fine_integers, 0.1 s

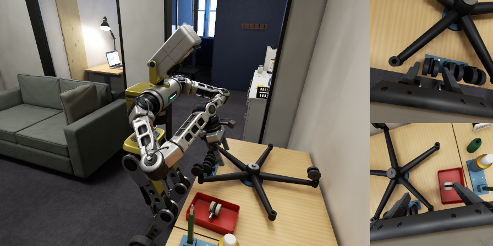R 430 -219 261, 42 0 -91, 0 -100 0, 110. L 328 65 115, 43 0 -90, 0 -100 0, 56. Base. Camera 512 -986 767, -29 85 -44, 94 33 3
42980,-21918,26101,30673,2,6789,11000,32770,6465,11494,30622,39,6865,5641,0,0,0

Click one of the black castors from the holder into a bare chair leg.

43020,-21893,26089,30671,0,6782,11000,34078,6520,8797,30707,15,6803,5641,-1,-3,0
